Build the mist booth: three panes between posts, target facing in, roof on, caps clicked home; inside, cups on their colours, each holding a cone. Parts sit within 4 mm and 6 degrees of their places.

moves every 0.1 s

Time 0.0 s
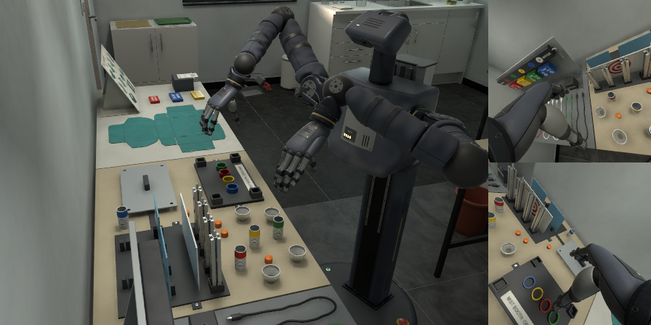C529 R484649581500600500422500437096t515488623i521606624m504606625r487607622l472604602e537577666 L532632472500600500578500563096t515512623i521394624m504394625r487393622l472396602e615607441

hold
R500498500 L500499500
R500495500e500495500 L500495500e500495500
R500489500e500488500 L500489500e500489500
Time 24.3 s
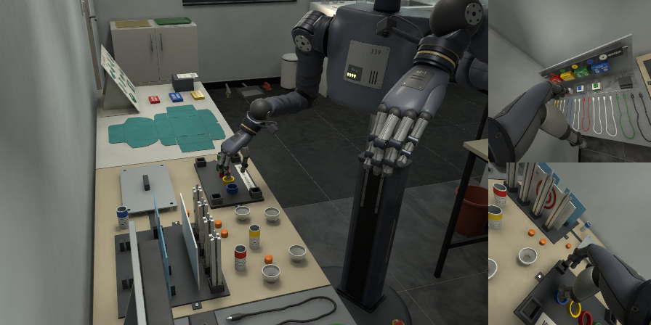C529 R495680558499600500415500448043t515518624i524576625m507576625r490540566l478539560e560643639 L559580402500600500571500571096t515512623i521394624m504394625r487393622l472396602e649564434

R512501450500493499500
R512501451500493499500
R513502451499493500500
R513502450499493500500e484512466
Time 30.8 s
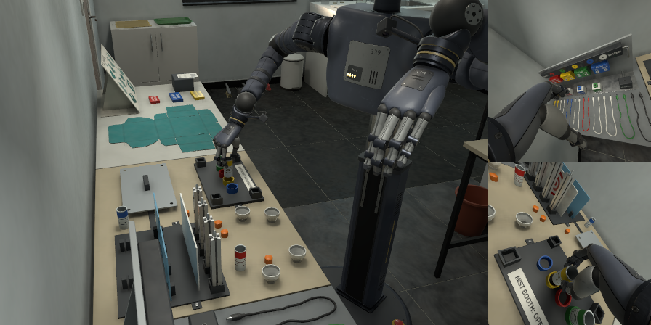C529 R488686588500600500431500428024t514528623i524566625m506567624r490543556l478542551e537602670 L559580403500600500571500571096t515512623i521394624m504394625r487393622l472396602e649564434

R500500500
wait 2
R500505499
R501510498
R501512499
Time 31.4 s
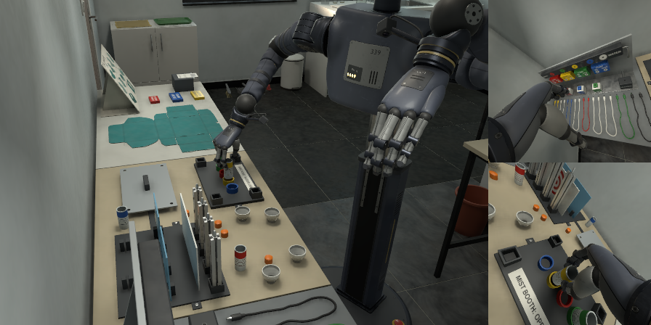C529 R488688587500600500431500428024t514528623i524566625m506567624r490543556l478542551e537604669 L559580403500600500571500571096t515512623i521394624m504394625r487393622l472396602e649564434

R500513500
R500512500
R500511500
R500507500
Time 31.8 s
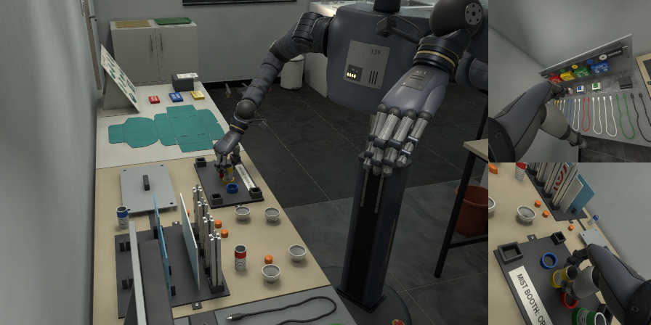C529 R489693587500600500431500428024t514528623i524566625m506567624r490543556l478542551e538607668 L559580403500600500571500571096t515512623i521394624m504394625r487393622l472396602e649564434

hold
hold
Rt501510498i499494499m500496499
Rt500503500i500498500m500498500
Rt500499500i500501500m500501500
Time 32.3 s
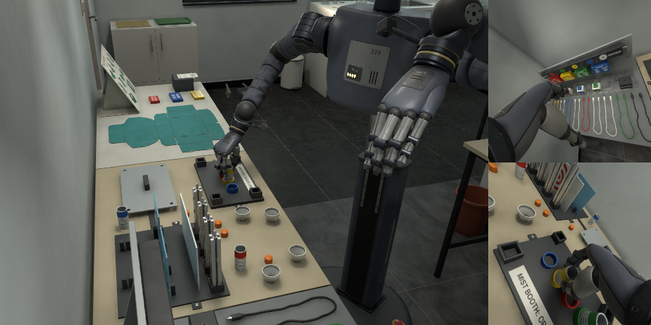C529 R488694587500600500431500428025t514527624i524566625m506568625r490543556l478542551e538608668 L559580403500600500571500571096t515512623i521394624m504394625r487393622l472396602e649564434

Rt500498500i500502500m500502500
Rt500498500i500503500m500503500
hold
Ri500502500m500501500
Rt501498500i500502500r500499502l500499501
Rm500501500r500498506l500498503
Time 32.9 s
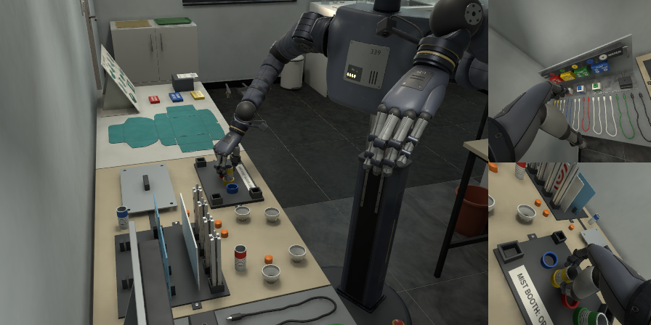C529 R488694587500600500431500428032t515524624i524571625m506571625r490542557l478542551e538608668 L559580402500600500571500571096t515512623i521394624m504394625r487393622l472396602e649564434

Rr500498504l500498505
Rt500499500i500501500r500499507l501499503
Rr500499505l501499505
Rr500499505
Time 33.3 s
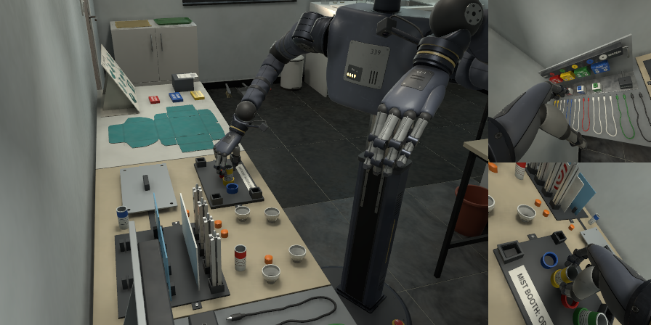C529 R488694587500600500431500428034t515522624i524572625m506572625r490540564l478540557e538608668 L559580403500600500571500571096t515512623i521394624m504394625r487393622l472396602e649564434

R500498500t500495500i500504500m500504500r500500502l501499504
R500491500r500500501l500500502
R500484499i500504500m500504500
R501478496
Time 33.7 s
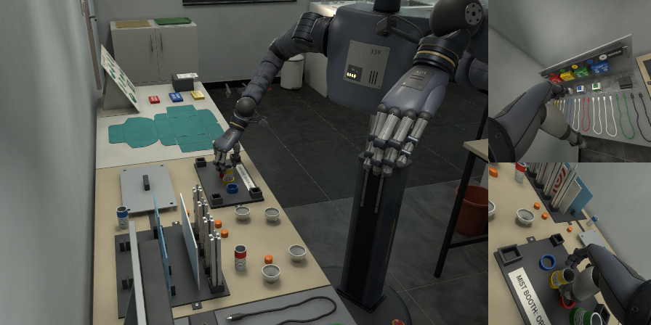C529 R488689587500600500431500428043t515518624i524576625m506576625r490540566l478539560e538606668 L559580403500600500571500571096t515512623i521394624m504394625r487393622l472396602e649564434

R501474490
R503478475
R504484460
R504488451
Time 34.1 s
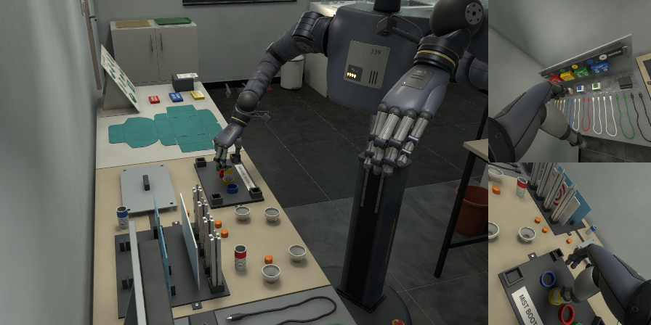C529 R490680574500600500431500428044t515518624i524576625m506576625r490540566l478539560e534609666 L560580403500600500571500571096t515512623i521394624m504394625r487393622l472396602e649564434

R504491448
R504493447
R505494446
R505494446500500500500
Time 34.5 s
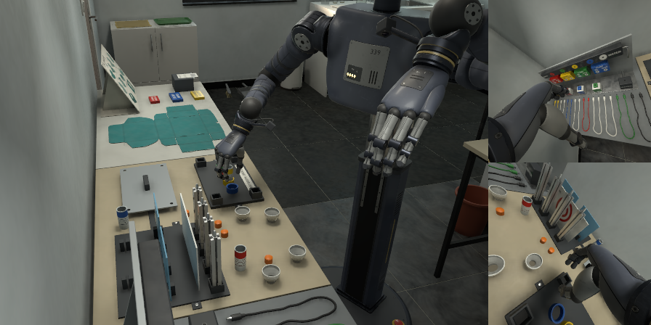C529 R492678550500600500431500428044t515518624i524576625m506576625r490540566l478539560e527628650 L559580403500600500571500571096t515512623i521394624m504394625r487393622l472396602e649564434

R505494446
R505495446
R504495446
R504496446
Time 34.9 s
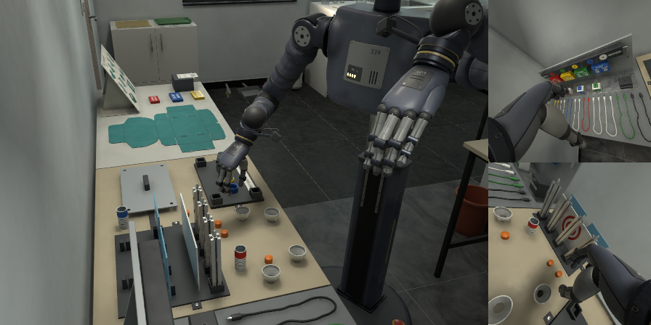C529 R495676527500600500431500428044t515518624i524576625m506576625r490540566l478539560e523643626 L559580402500600500571500571096t515512623i521394624m504394625r487393622l472396602e649564434

R505497446
R505498447
R505498447
R505499447
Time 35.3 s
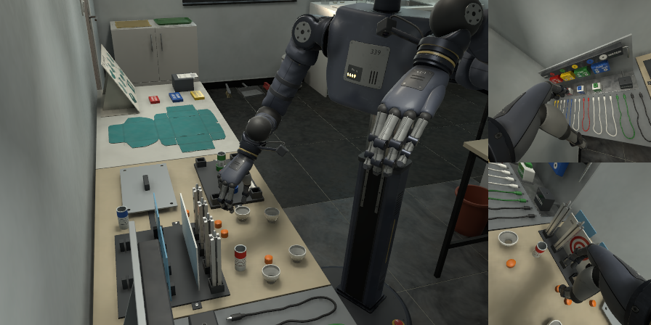C529 R497675503500600500431500428044t515518624i524576625m506576625r490540566l478539560e523649600 L559580402500600500571500571096t515512623i521394624m504394625r487393622l472396602e649564434

R505500447e499499449
R505502449e497495452
R505505453e490490460
R504513467e486489475
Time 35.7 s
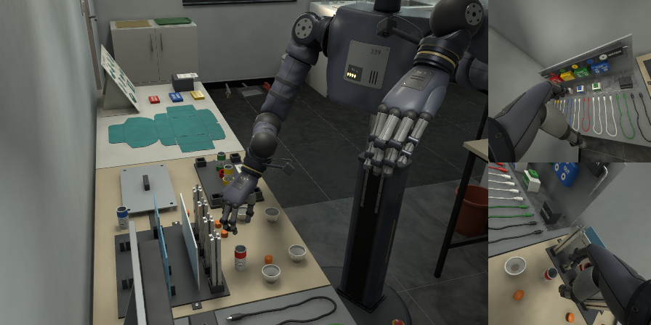C529 R500677481500600501431500428044t515518624i524576625m506576625r490540566l478539560e521647579 L560580402500600500571500571096t515512623i521394624m504394625r487393622l472396602e649564434

R501520482e489492489
R500524494e496498499
R500522500
R500514502
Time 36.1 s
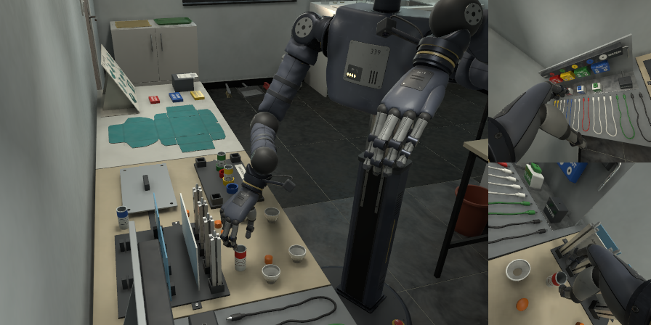C529 R500686479500600500431500428044t515518624i524576625m506576625r490540566l478539560e519646577 L559580403500600500571500571096t515512623i521394624m504394625r487393622l472396602e649564434

R500505501
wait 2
R500500500
hold
R500501500
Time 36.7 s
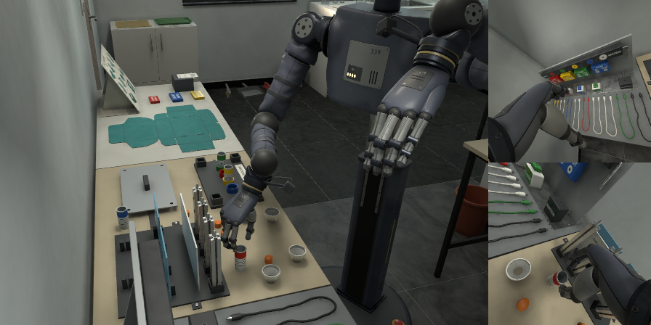C529 R500687479500600500431500428044t515518624i524576625m506576625r490540566l478539560e519646577 L559580402500600500571500571096t515512623i521394624m504394625r487393622l472396602e649564434

R500505500
R500510501
R500515501
R500518500
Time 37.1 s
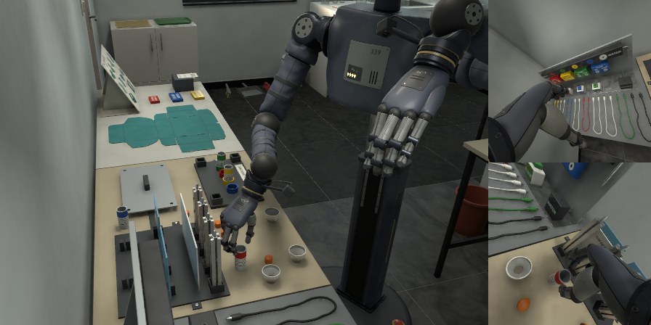C529 R500691479500600500431500428044t515518624i524576625m506576625r490540566l478539560e520646578 L559580402500600500571500571096t515512623i521394624m504394625r487393622l472396602e649564434

R500517500
R500513501
R500507501
hold
